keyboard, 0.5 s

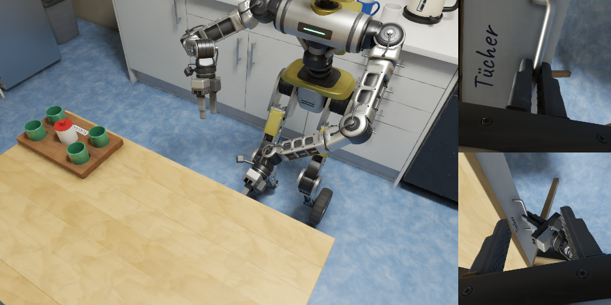R -63 770 920, 5 91 -41, 49 34 80, 55. L 39 986 699, -57 46 -68, 24 88 40, 8. Base. Camera 1691, 1 72 69, 100 -1 0

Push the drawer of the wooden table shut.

L> z31
